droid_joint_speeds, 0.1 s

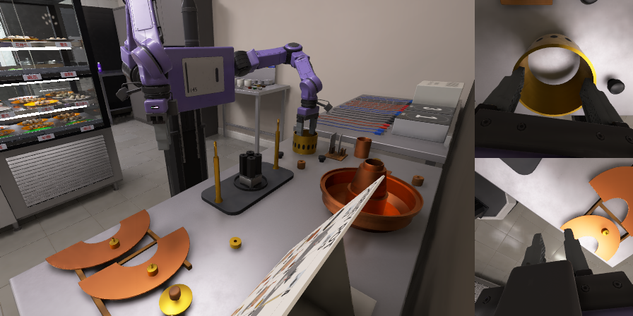R joints 162 0 -16 118 21 -52 -63, 430 -339 221, 0 0 -100, 84 -55 0, 30. L joints 122 72 40 118 66 82 16, 427 330 91, 0 0 -100, -5 -100 0, 80. Torso joints 725. Base. Camera 1035 -588 455, -70 58 -41, 65 76 -2

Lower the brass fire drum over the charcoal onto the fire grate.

[-0.02, 0.00, 0.00, -0.02, 0.00, 0.00, 0.00, 0.68, 0.25, -0.31, 0.27, 0.07, 0.30, 0.38, 0.19, 0.07, 0.000, 0.000, 0.000, 0.00]
